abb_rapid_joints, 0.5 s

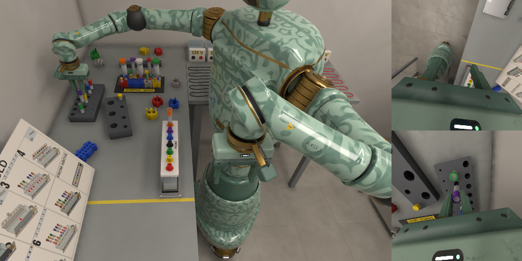R joints 92 44 -100 52 -113 96 -85, 576 -428 113, 0 1 -100, 90 -44 0, 18. L joints 117 70 -86 117 163 -140 -11, 362 332 328, -1 0 -100, 90 -43 -1, 68. Torso joints 402. Base. Camera 619 559 805, -38 -59 -72, -87 50 5
T_ROB_R: MoveAbsJ [92.2,44.3,-100.2,52.4,-112.5,95.8,-85.2], vmax, fine, tool0;
T_ROB_R: g_MoveTo 18.1;
T_ROB_L: MoveAbsJ [116.9,69.6,-86.1,117.2,163.1,-139.5,-11.1], vmax, fine, tool0;
T_ROB_L: g_MoveTo 68.5;
Set_torso [402.2];
Set_base [0.0,0.0,0.0];

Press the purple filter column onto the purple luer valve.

T_ROB_R: MoveAbsJ [103.9,46.2,-103.0,58.6,-114.9,107.3,-86.7], vmax, fine, tool0;
T_ROB_R: g_MoveTo 0.1;
Set_base [0.1,-0.1,0.0];
